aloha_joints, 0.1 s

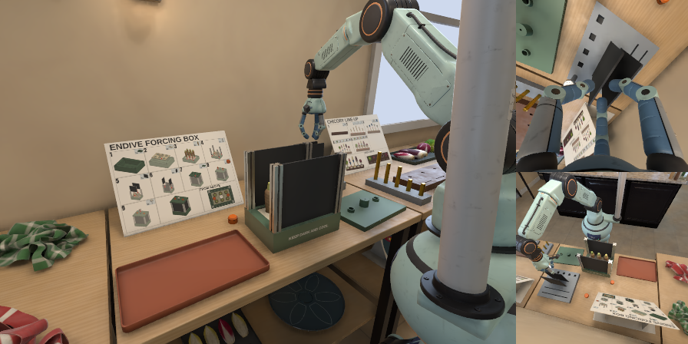R joints 15 35 70 2 68 -14, 567 -152 240, -1 1 -100, 100 -4 -1, 26, tips 0 -21 146, 18 10 147, -18 10 147. Torso joints 274. Base. Camera -180 585 449, 80 -50 -34, -54 -84 0
[0.263, 0.606, 1.228, 0.041, 1.183, -0.239, 0.18, 0.000, -0.021, 0.146, 0.018, 0.010, 0.147, -0.018, 0.010, 0.147, 0.274, 0.000, 0.000, 0.000]

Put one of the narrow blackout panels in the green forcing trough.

[0.269, 0.626, 1.230, 0.036, 1.157, -0.252, 0.18, 0.000, -0.021, 0.147, 0.019, 0.010, 0.147, -0.018, 0.011, 0.147, 0.274, 0.000, 0.000, 0.000]
